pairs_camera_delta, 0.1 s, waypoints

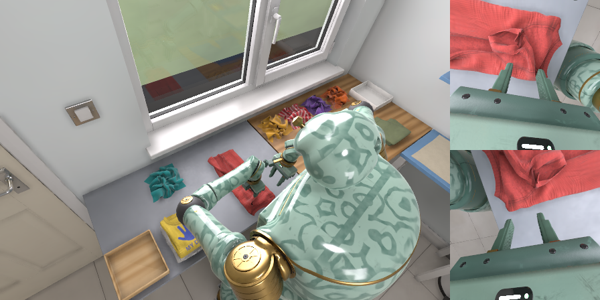R 234 135 1124, -23 69 69, -55 -68 49, 45. L 120 179 1083, 7 54 84, 55 68 -49, 45. Base. Camera 1049, 5 -61 -79

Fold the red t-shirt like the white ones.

R: position x=-15 y=+7 z=-7 rotation rx=-0.7 ry=-0.9 rz=+0.5 | L: position x=-10 y=+19 z=-9 rotation rx=+0.6 ry=+1.2 rz=-0.9 | base forward=+0 left=+0 turn_left=+0.0
